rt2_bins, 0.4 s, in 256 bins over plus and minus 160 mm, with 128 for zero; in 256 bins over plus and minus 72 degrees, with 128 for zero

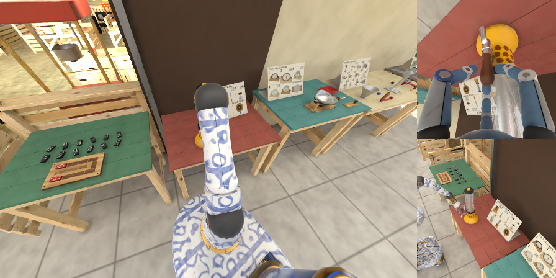R 540 -302 204, 30 -34 -89, 95 22 23, 37, tips 0 -27 146, 23 13 146, -23 13 146. Base. Camera 3 105 873, 54 -40 -74, -60 -80 0

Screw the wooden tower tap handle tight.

0 128 127 127 128 128 204 187 128 128 128 128 128 128 128 128 128 128 128 128
